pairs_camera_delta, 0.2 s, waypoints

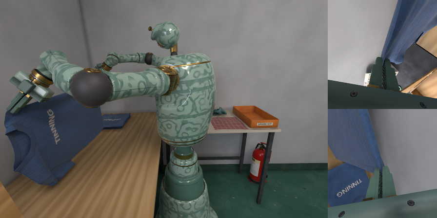R -494 -203 1129, -67 70 25, -75 -64 -18, 3. L -513 -1 530, -63 77 -9, 75 63 19, 3. Base. Camera 1357, -4 -95 -31

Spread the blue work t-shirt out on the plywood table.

R: position x=+27 y=+22 z=+7 rotation rx=-0.2 ry=+1.5 rz=-4.7 grip=-3 | L: position x=+27 y=+22 z=+7 rotation rx=-0.2 ry=+1.5 rz=-4.7 grip=+1 | base forward=+0 left=+0 turn_left=+0.0
